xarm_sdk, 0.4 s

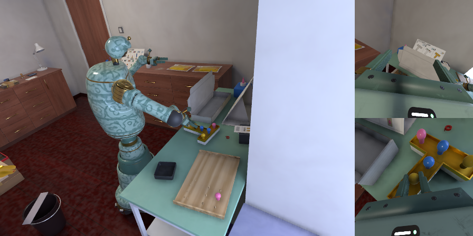R 479 -166 57, 70 -6 -71, -8 -100 0, 25. L 463 409 397, 90 -44 -7, -44 -90 7, 110. Base. Camera 81 -1339 882, 20 83 -52, 95 -30 -13
right.set_servo_cartesian([479.1, -166.4, 57.5, -179.8, -44.4, -4.9])
right.set_gripper_position(195)
left.set_servo_cartesian([462.5, 409.2, 396.6, 133.7, -84.1, 20.2])
left.set_gripper_position(850)
base.move(0.0, 0.0, 0.0)

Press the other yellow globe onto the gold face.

right.set_servo_cartesian([479.3, -166.4, 53.0, -179.8, -44.4, -4.9])
right.set_gripper_position(288)
left.set_servo_cartesian([462.2, 409.2, 396.5, 133.5, -84.1, 20.5])
base.move(0.0, -0.1, 0.0)
